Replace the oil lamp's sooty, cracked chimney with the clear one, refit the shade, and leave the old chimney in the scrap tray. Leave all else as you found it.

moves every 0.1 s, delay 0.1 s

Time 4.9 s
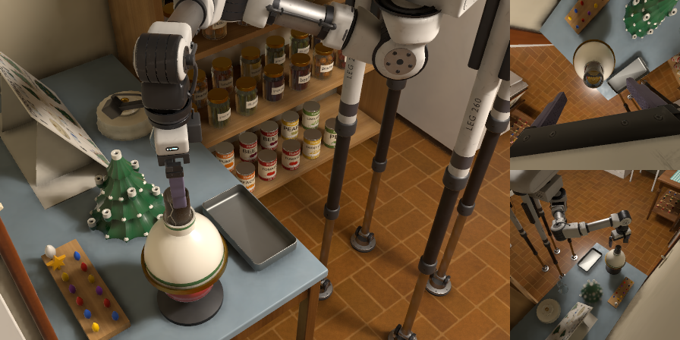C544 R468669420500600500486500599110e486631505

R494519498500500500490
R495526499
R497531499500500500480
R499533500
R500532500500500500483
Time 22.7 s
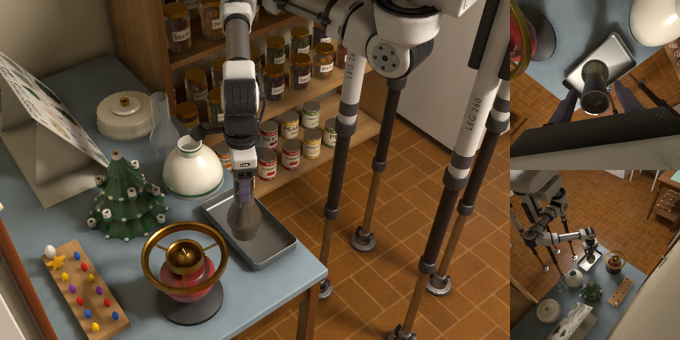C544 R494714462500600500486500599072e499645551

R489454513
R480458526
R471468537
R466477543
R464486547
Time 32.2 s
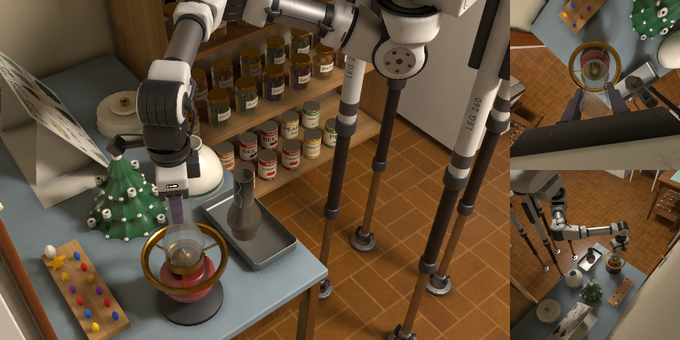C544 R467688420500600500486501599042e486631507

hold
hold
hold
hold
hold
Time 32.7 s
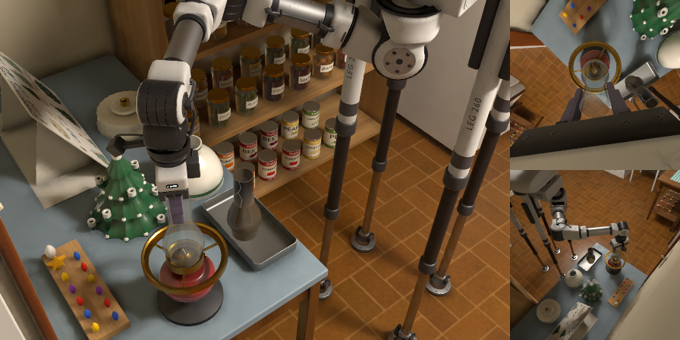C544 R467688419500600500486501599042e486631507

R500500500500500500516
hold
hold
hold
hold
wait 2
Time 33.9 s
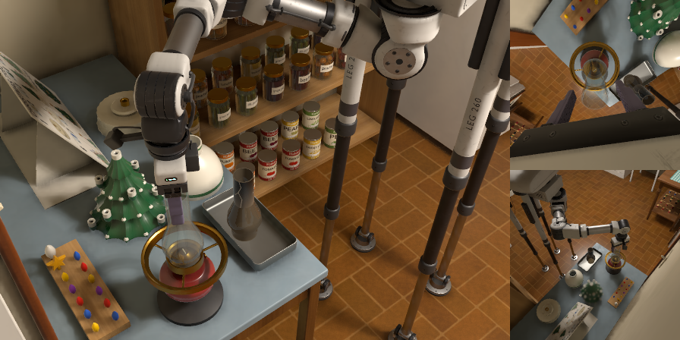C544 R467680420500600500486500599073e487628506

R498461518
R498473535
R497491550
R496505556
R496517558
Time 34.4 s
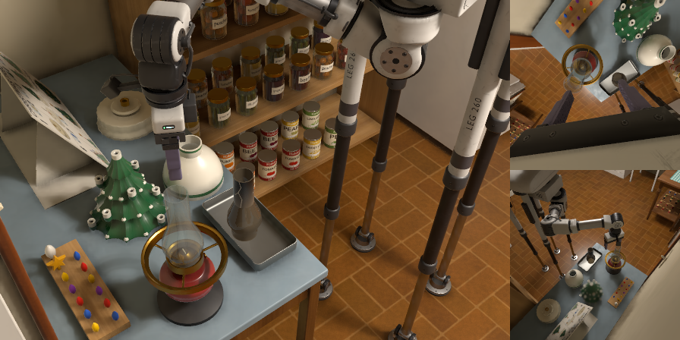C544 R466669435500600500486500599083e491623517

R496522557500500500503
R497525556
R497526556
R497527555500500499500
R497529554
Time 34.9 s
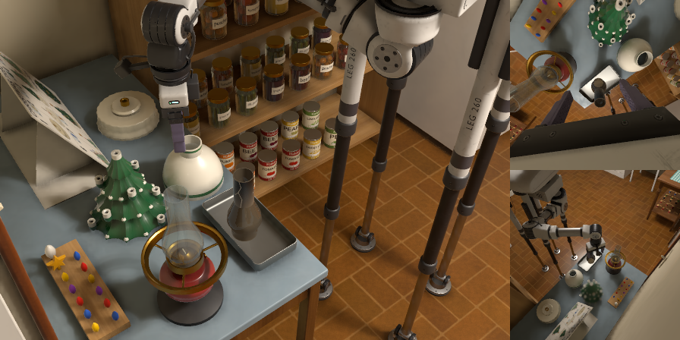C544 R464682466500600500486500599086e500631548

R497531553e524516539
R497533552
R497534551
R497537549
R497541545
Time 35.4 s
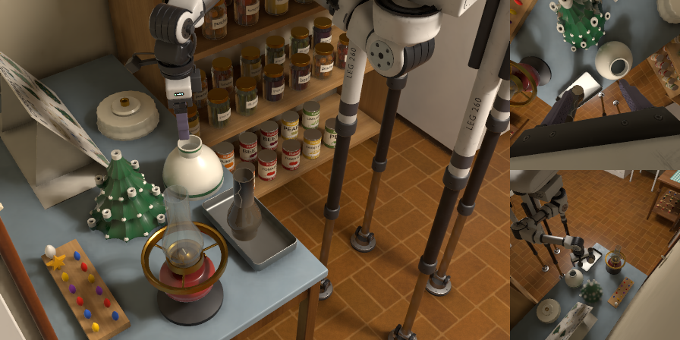C544 R463696489500600499486501599086e510639563

R498544540
R499544529
R499540518
R500531508
R500521503
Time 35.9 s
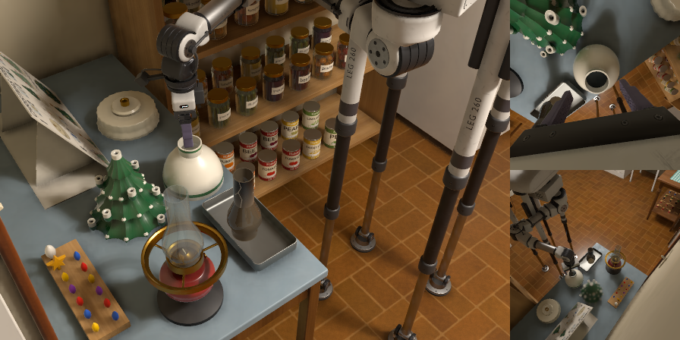C544 R462717504500600499486501599086e519650573

R500510501
hold
hold
hold
R500508499500500500494
R500516500500500500490
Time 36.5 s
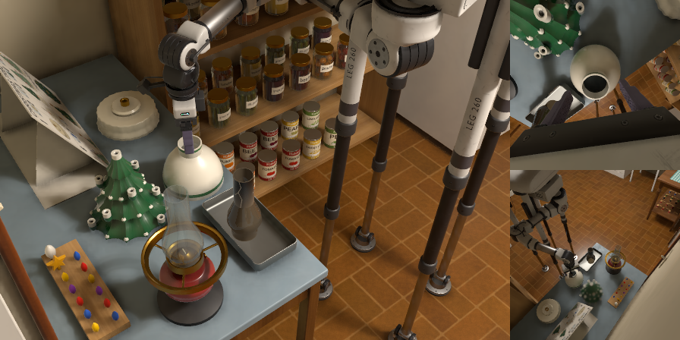C544 R462722505500600500486500599086e519653573

R500518500
R500514500
R500508500
hold
R500500500
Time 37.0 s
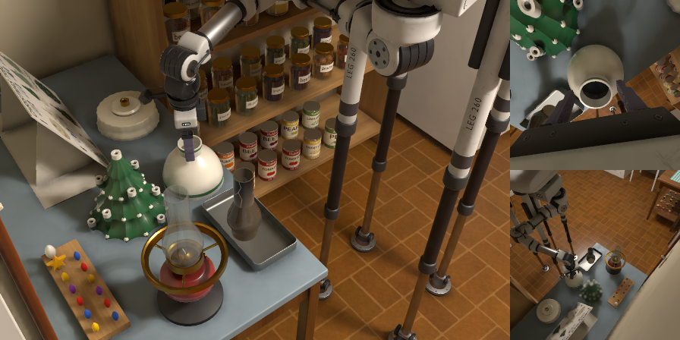C544 R462728505500600500486500599076e519656573

R500500500500500500474
hold
hold
hold
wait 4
R500490500
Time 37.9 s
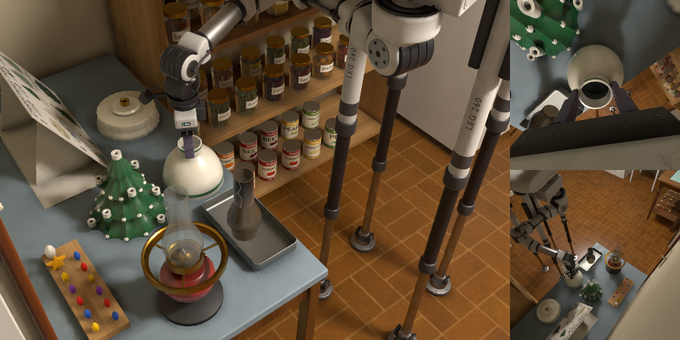C544 R462728505500600500486500599057e519656573

R500479500
R500463500
R500452500
R499444500
R499441500
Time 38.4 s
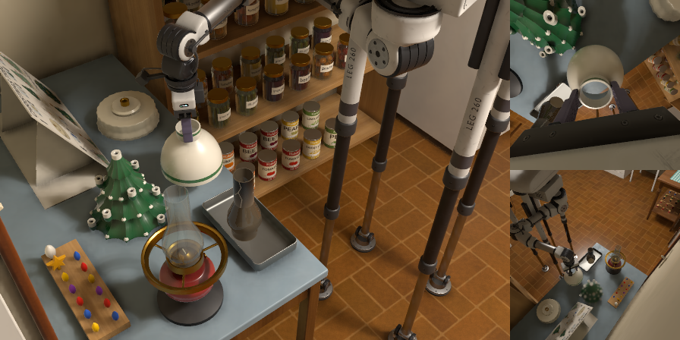C544 R462713505500600500486500599057e520649573

R499440499
R500440496
R500442490
R500443483
R501447474
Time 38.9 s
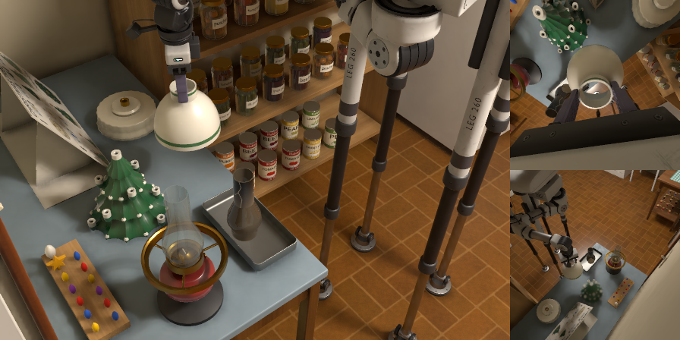C544 R462681501500600500486500599057e520632569

R502451466
R502456459
R502460455
R502465452e473492466
R503469450e471497463
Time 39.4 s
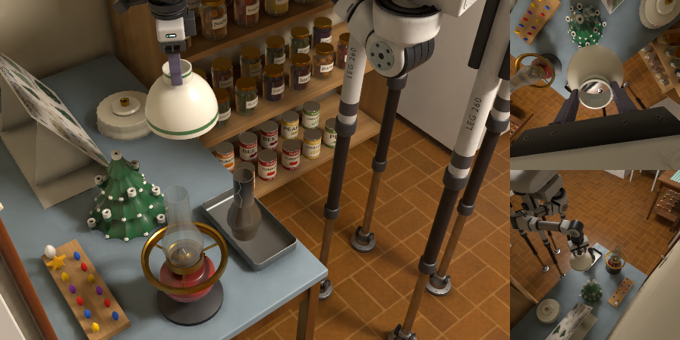C544 R463659481500600500486500599057e510621554

R503473447e471497459
R503475445e474495456
R504478444e477493453
R503481444
R503484443
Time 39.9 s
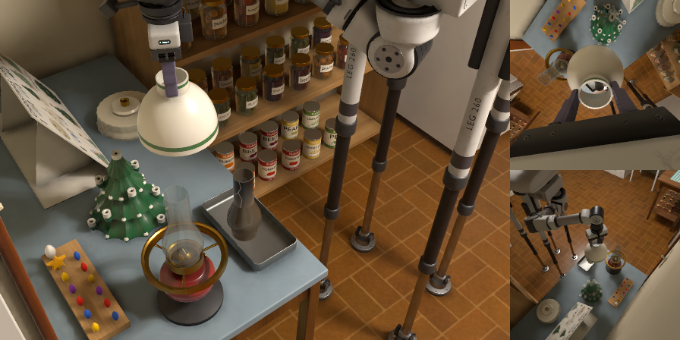C544 R464648456501600500486500599057e499620536

R503489442
R504498441
R504508443
R503524452
R502538462
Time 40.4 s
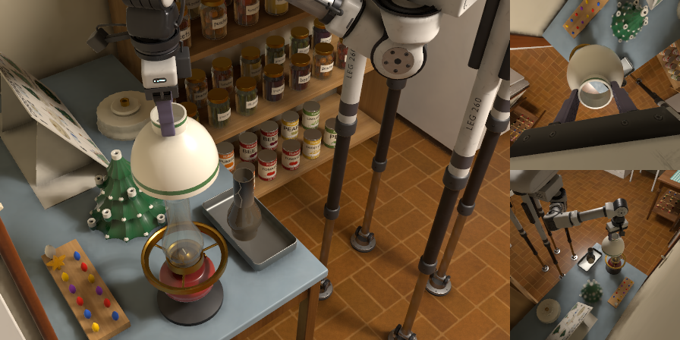C544 R466647428501600500486500599057e493616511

R501550478
R501553489
R500548498
R500540500500500500500
R500534501
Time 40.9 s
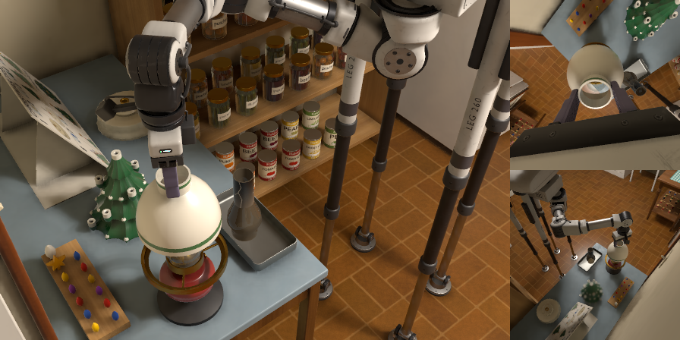C544 R466672419500600500486500599057e487628505

R501531501e497511504
R500530501
R500528501
R500524500
R501517500
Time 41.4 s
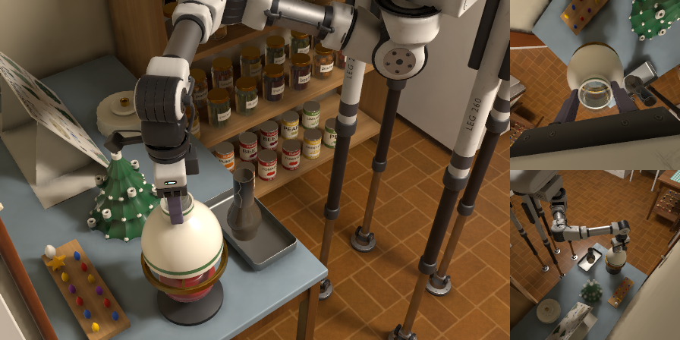C544 R466688419500600500486500599057e485634506

R501508500
hold
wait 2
R500500500
R499503501
R499505501
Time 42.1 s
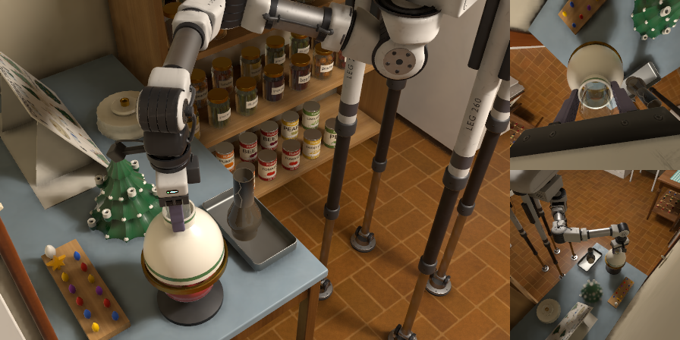C544 R466690419500600500486500599057e485636507

R499505500
R500505500
R500505500
R500505500
R500505500
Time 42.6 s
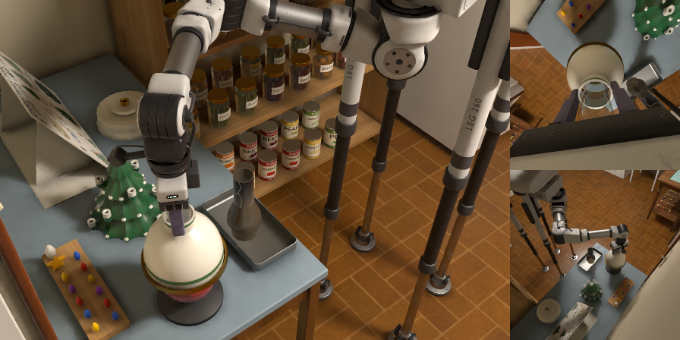C544 R466693419500600500486500599057e485637507

R501505500
R500499500
hold
R500499500
hold
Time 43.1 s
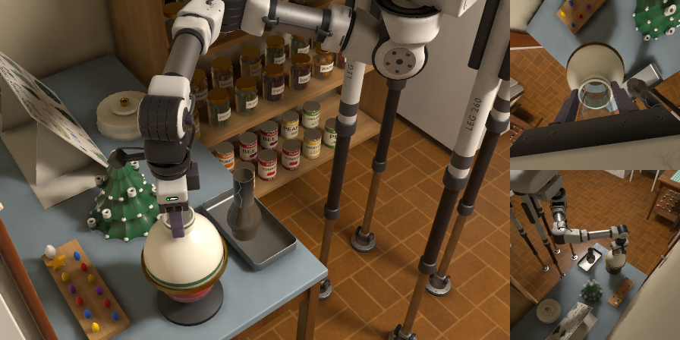C544 R466694419500600500486500599057e485637507

hold
hold
R500499500500500500516
R501500500
hold
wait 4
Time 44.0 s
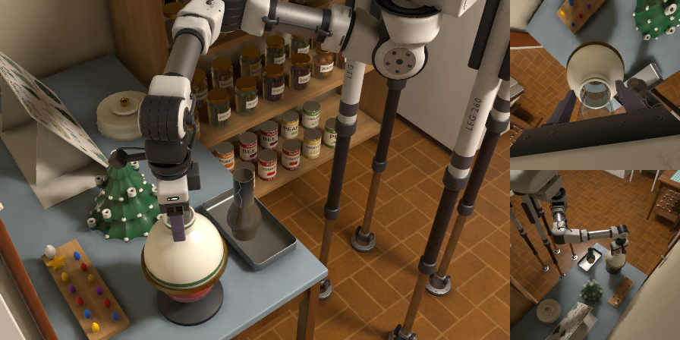C544 R466694419500600500486500599073e485637507

hold
R500490500500500500506
R500479500500500500518
R499465500
R500456501500500500531
R503447502
R508446506500500500506
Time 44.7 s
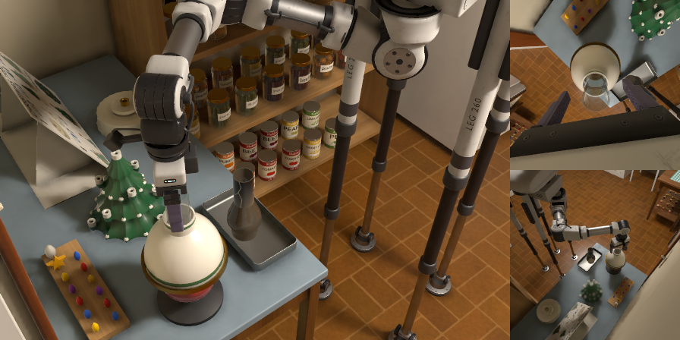C544 R466682419500600500486500599104e486632506

R518452514
R529463523
R534478527
R532489525
R524496519
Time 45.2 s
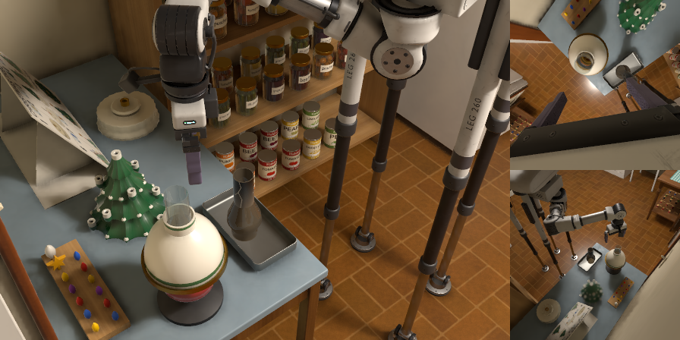C544 R478660429499600499486500599110e492620517

R516498512
R508500506
hold
hold
R500500500
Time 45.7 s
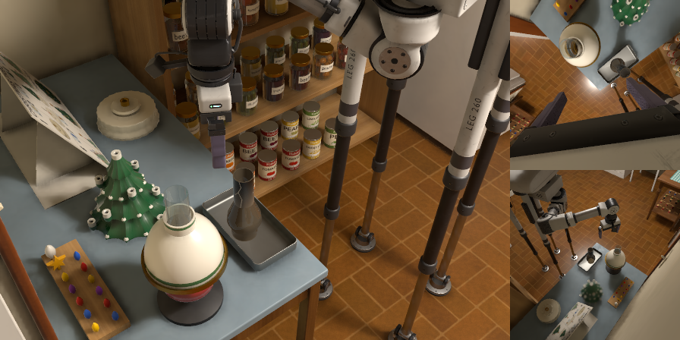C544 R484660433500600500486500599110e493620520

hold
hold
hold
hold
hold
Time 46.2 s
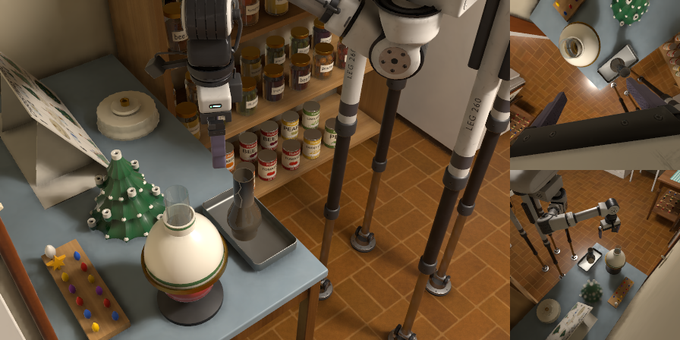C544 R484660433500600500486500599110e493620520

hold
hold
hold
hold
hold
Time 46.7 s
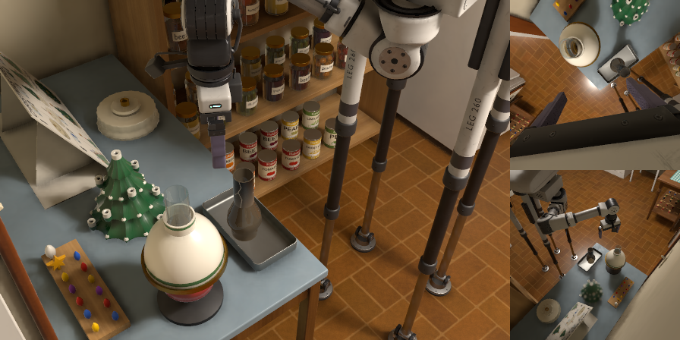C544 R484660433500600500486500599110e493620520

done
